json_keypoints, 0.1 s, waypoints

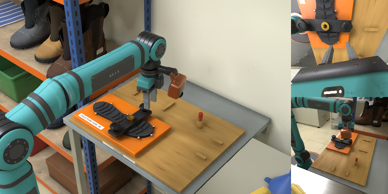R 569 97 137, 0 0 -100, 91 42 0, 40. Camera -135 -809 981, 49 65 -58, 79 -61 -1
{"arm": {"points": [569.5, 96.4, 257.2, 542.2, 84.0, 137.2, 596.5, 109.3, 137.2]}}

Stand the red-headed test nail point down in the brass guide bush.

{"arm": {"points": [610.0, 68.8, 260.4, 582.6, 56.6, 140.4, 636.9, 81.9, 140.4]}}
